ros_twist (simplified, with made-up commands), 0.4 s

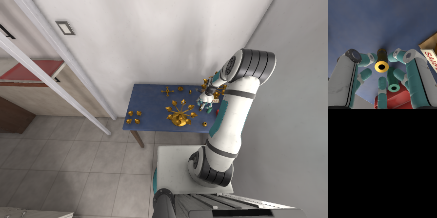R 555 -157 82, 0 0 -100, -15 -99 0, 46, tips 0 -29 147, 29 -9 147, 19 26 147, -19 25 147, -29 -9 147. Base. Camera 13 185 846, 55 -1 -84, -1 -100 0

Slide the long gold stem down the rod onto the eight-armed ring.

twist: {linear: {x: -0.001, y: 0.001, z: -0.018}, angular: {x: 0.00, y: 0.00, z: 0.00}}
gripper: {position: 0.029}
thumb: {thumb_x: 0.000, thumb_y: 0.019, thumb_z: 0.000}
index: {index_x: -0.018, index_y: 0.006, index_z: 0.000}
middle: {middle_x: -0.008, middle_y: -0.012, middle_z: 0.000}
ring: {ring_x: 0.009, ring_y: -0.014, ring_z: 0.000}
little: {little_x: 0.014, little_y: 0.006, little_z: 0.000}
cmd_vel: {linear: {x: 0.000, y: 0.000}, angular: {z: 0.000}}
